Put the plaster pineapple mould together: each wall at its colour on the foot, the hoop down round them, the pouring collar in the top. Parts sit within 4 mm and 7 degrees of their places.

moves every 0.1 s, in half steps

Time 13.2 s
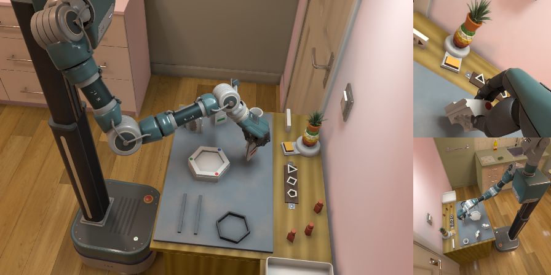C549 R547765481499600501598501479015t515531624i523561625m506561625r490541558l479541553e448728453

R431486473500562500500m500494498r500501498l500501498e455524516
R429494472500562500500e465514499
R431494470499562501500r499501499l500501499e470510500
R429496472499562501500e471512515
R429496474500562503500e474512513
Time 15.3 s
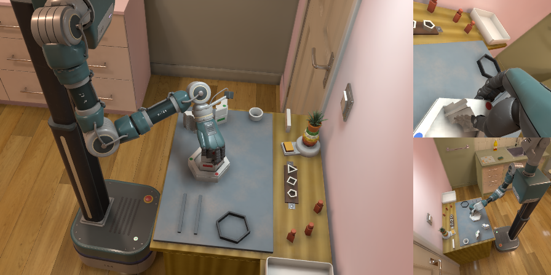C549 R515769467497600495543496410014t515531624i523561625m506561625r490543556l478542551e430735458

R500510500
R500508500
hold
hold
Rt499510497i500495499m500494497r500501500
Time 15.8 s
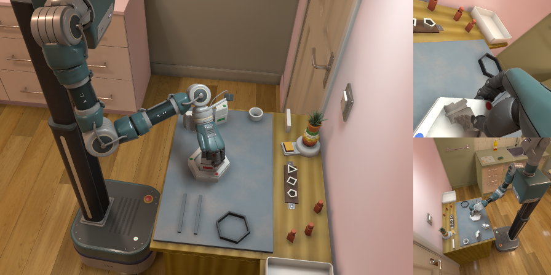C549 R515771466498600495543496410014t515531624i523560625m506561625r490543556l478542551e430735458

hold
Rt499508498i500497499m500495498
Rt500503500i499499500m500498500r500499500
R499498501t501500500i499501500m500501500
R499496501t501499500i500502500m500501500
R499496501t500498500i500502500m500502500
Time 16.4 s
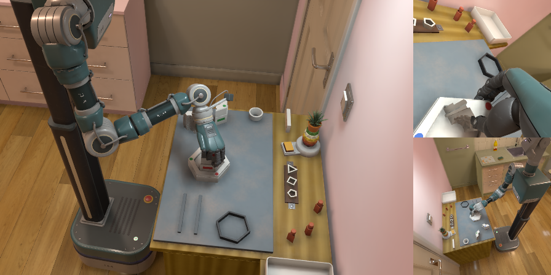C549 R515770466497600495543496410017t515530624i523562625m506562625r490542556l478542551e430735458

Rt500498500i500503500m500503500
R497494503t500495500i500506500m500507500r500500501l500499501
R496486504t500490500i500511500m500512500r500499502l500500503
R495476507i500510500r500499506l500499504
R495464507r500499504l501497504
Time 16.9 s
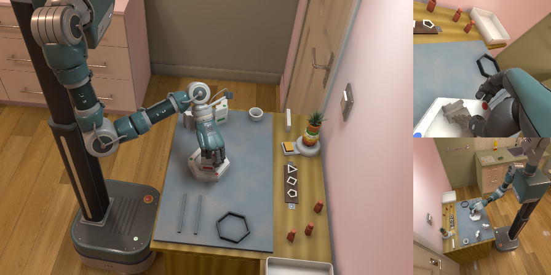C549 R515769466497600495543496410034t515522625i523571625m506572625r490541558l478541553e430735458

R494452511499498501500l501498504
R486450523497490503500r500500502l501499504e510496494
R476454540497480505500e505496490
R473472548494462508500r500500502e495496483
R473488551492448512500r500500502l500500501e490496474
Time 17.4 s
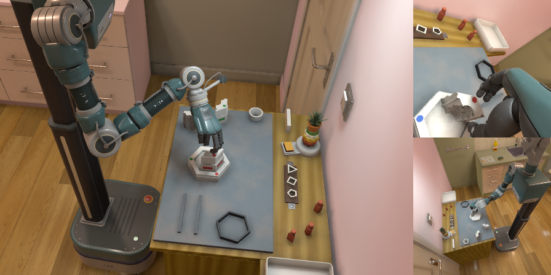C549 R511757473495600492556496417042t515518624i523575625m506575625r490541563l479539559e431734456

R473502551491440514500r500500502e488494465
R474504547489438512500r500500502
R476506545488436511500
R474506547487436509500r500499501
R474506547485436508500
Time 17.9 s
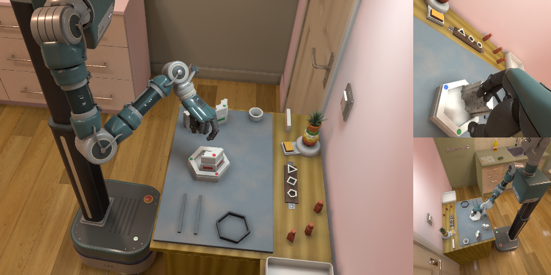C549 R505758484493597478591497459042t515518624i523575625m506575625r490541566l478539560e428732447

R473506545486438505500
R473506545484438503500e500484460
R470508545483438502500e502482460
R472508544483438499500e502480460
R472506544485438498500
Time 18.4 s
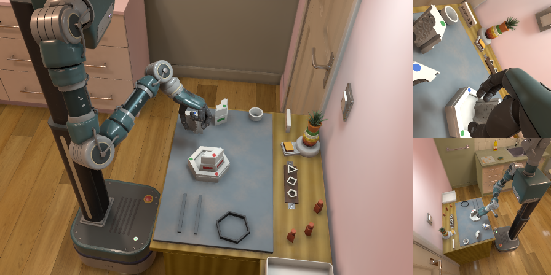C549 R499760495508593463599498514042t515518624i523575625m506575625r490540566l478539560e428728438

R472506544486438496500
R469506543485436495500
R471508542486436493500
R471506542486438491500
R471508539488438489500e511472461
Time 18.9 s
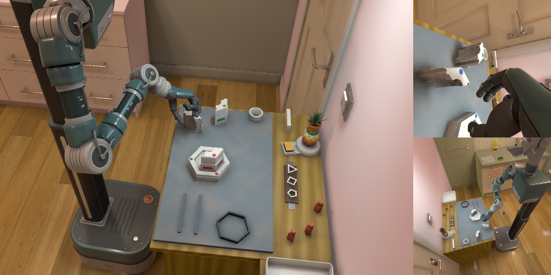C549 R493761504531587462579499561042t515518624i523575625m506575625r490540566l478539560e429723430

R471508539489438488500e514468461
R471508536489438488500
R471510539491438487500
R472512538494438487500
R472516535497442487500
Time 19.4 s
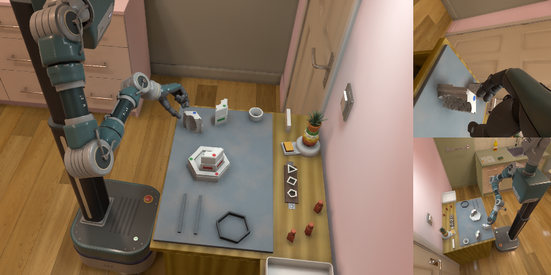C549 R486763515560578481530500596042t515518624i523575625m506575625r490540566l479539560e432716421

R477522531498452489500
R481528527499464490500
R486526520500478494500
R492524512
R497516505500498500500
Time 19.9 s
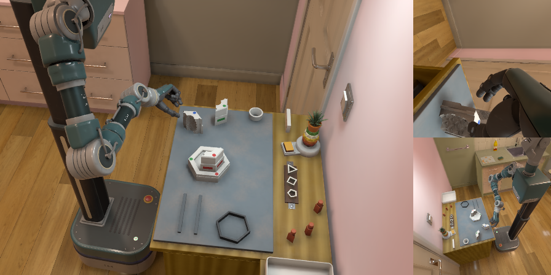C549 R483770521568574499502500600042t515518624i523575625m506575625r490540566l479539560e434714420

hold
hold
hold
hold
R508506501
R517512498499498499500
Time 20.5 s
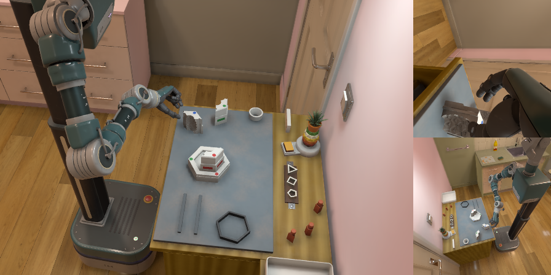C549 R484771521568573499502500600042t515518624i523575625m506575625r490540566l479539560e434714420

R526520499
R524524500
R524524503500498500500
R520522504e517500507
R518520505e515502508
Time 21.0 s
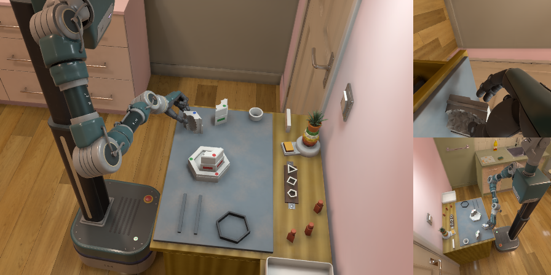C549 R490777521568573500500501600042t515518624i523575625m506575625r490540566l479539560e438714422

R515520505e509504508
R515516505
R512514505
R508508503
hold
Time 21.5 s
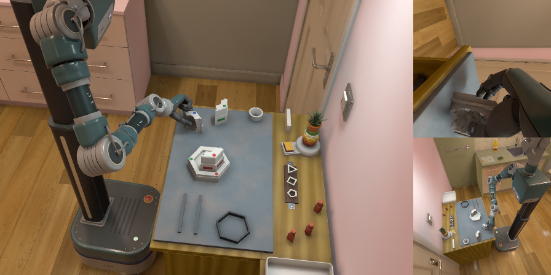C549 R494780521568573500500501600042t515518624i523575625m506575625r490540566l479539560e440715424

hold
hold
Rt500505500i500496500m500495500
hold
Rt500505500i500496500m500495500
Rt500504500i500496500m500495500
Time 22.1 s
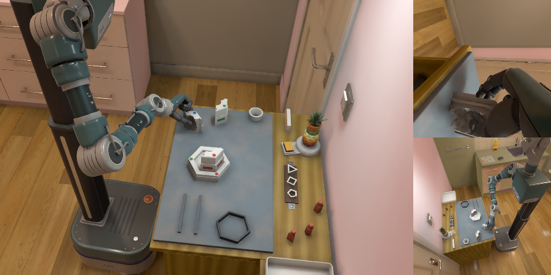C549 R494780521568573500500501600032t515523624i523570625m506570626r490540566l479539560e440715424

Rt500504500i500496500m500495500
Rt500504500i500496500m500495500
Rt500505500i500496500m500494500
Rt500505500i500496500m500494500
Rt500505500i500496500m500494500
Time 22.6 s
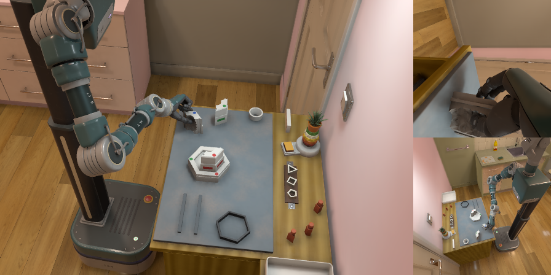C549 R494780521568573500500501600018t515530625i523564625m506561626r490540566l479539560e440715424

Rt500505500i500495500m500494500
Rt500500499i500498500m500497500
Rt500505498m500498498
Rt501511497i500498499m500497498r500501498l500500498
Rt501514496i499496498m500496497r500500497l501500497
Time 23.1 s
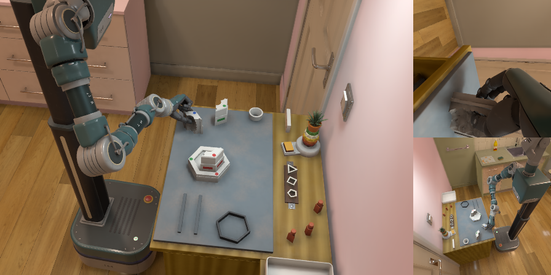C549 R494780521568573500500501600015t515531624i524563625m506559626r490540565l478539558e440715424

R497490503t501512497r500500497
R497476503i499495498m499493497r500500497l501501497
R505454490500502500500r500500497
R516436467500504500500r500500497l500500498
R532438440500506500500r500500497l500500498
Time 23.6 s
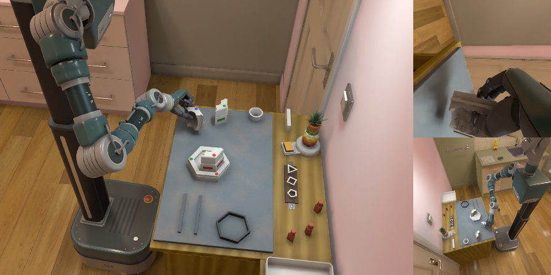C549 R495772518568573499501500600014t515532624i523563625m506559625r490540561l479540555e441711420

R545456418500508500500
R551474407500508500500r500501497l500501498
R553484403500508500500
R548494409500508500500
R542500423500508500500r499501499l500501499
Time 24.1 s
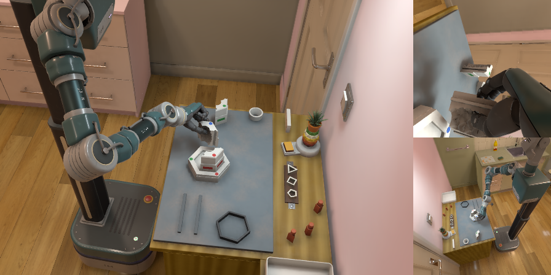C549 R509765492567574494509500600014t515532624i523562625m506559625r491541557l479541552e440696407

R529508445
R518514468
R507514486t500512497i500495499r500502499
hold
R499500501
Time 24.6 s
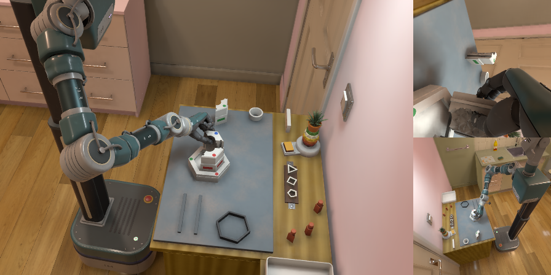C549 R513768486567574493510500599014t515532624i524562625m506559626r490543556l478542551e438693405

hold
hold
R499502496499500499500
R499504490497498497500
R499504487499498496500
R498502489499498496500
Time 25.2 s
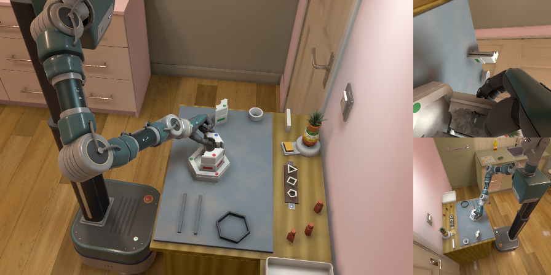C549 R513768484568573493509501600014t515532624i524562625m506559626r490543556l478542551e437693404

R498502491
R496504493
R497506497
R497508500
R497508503
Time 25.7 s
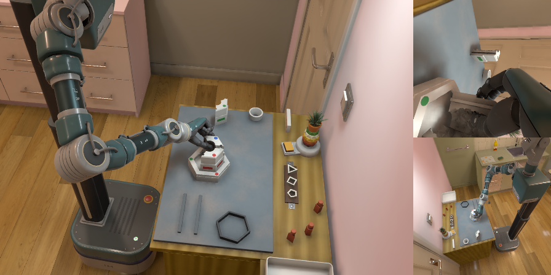C549 R512770482569572493509501600014t515532624i524562625m506559626r490543556l478542551e436693404

R497508503
R499510501
R499510501
R499510501
R500508503
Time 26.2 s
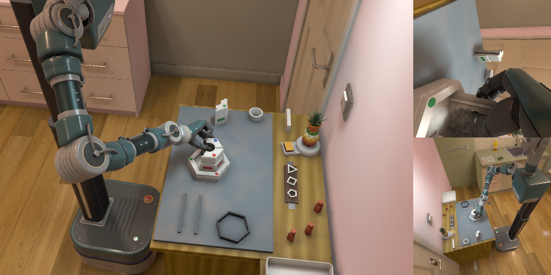C549 R512773482569572493509501600014t515532624i524562625m506559626r490543556l478542551e435695405

hold
hold
R497500503
hold
Rt501509498i499496499m500495498
Rt500503499i500499499m500498499
